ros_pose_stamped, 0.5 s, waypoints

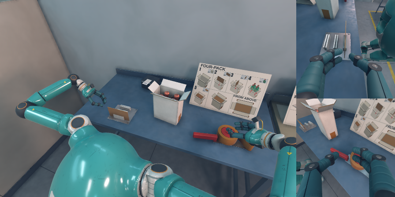R 473 -414 1045, 48 70 -53, 83 -56 0, 32, tips 0 -25 145, 12 24 146, -12 24 146. L 329 344 964, 15 -74 -65, -98 -20 0, 15, tips 0 17 146, 12 -16 146, -12 -16 147. Base. Camera -103 -364 1624, 61 46 -64, 56 -83 -5
right_pose: {position: {x: 0.4732, y: -0.4143, z: 1.0449}, orientation: {x: -0.773, y: -0.409, z: -0.429, w: 0.225}}
right_gripper: {position: 0.0322}
right_thumb: {thumb_x: 0.0000, thumb_y: -0.0253, thumb_z: 0.1451}
right_index: {index_x: 0.0115, index_y: 0.0239, index_z: 0.1464}
right_middle: {middle_x: -0.0115, middle_y: 0.0241, middle_z: 0.1463}
left_pose: {position: {x: 0.3294, y: 0.3437, z: 0.9644}, orientation: {x: 0.704, y: -0.574, z: 0.323, w: 0.263}}
left_gripper: {position: 0.0154}
left_thumb: {thumb_x: 0.0000, thumb_y: 0.0167, thumb_z: 0.1458}
left_index: {index_x: 0.0115, index_y: -0.0159, index_z: 0.1464}
left_middle: {middle_x: -0.0115, middle_y: -0.0158, middle_z: 0.1465}
base: {forward: 0.0000, left: 0.0000, turn_left: 0.000}

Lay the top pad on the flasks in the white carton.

right_pose: {position: {x: 0.4734, y: -0.4142, z: 1.0447}, orientation: {x: -0.773, y: -0.409, z: -0.429, w: 0.225}}
right_gripper: {position: 0.0324}
right_thumb: {thumb_x: 0.0000, thumb_y: -0.0248, thumb_z: 0.1449}
right_index: {index_x: 0.0115, index_y: 0.0236, index_z: 0.1464}
right_middle: {middle_x: -0.0115, middle_y: 0.0238, middle_z: 0.1465}
left_pose: {position: {x: 0.3394, y: 0.3034, z: 0.9288}, orientation: {x: 0.706, y: -0.572, z: 0.320, w: 0.267}}
left_thumb: {thumb_x: 0.0000, thumb_y: 0.0172, thumb_z: 0.1459}
left_index: {index_x: 0.0115, index_y: -0.0163, index_z: 0.1466}
left_middle: {middle_x: -0.0115, middle_y: -0.0161, middle_z: 0.1466}
